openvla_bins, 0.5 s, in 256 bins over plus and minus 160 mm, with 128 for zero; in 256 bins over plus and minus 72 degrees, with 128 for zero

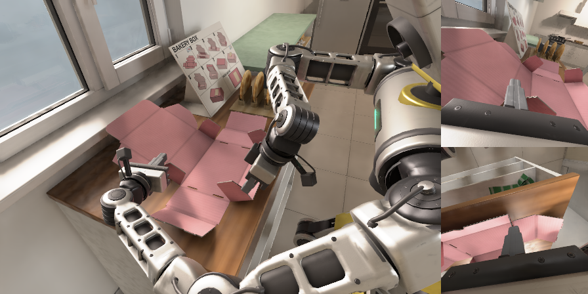R 64 96 583, -37 66 66, -42 51 -75, 0. L -164 31 686, 23 -45 86, 97 10 -21, 0. Base. Camera 525, -5 -78 -63

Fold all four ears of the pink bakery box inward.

93 116 139 128 128 128 0 164 134 111 129 137 136 0 128 128 128
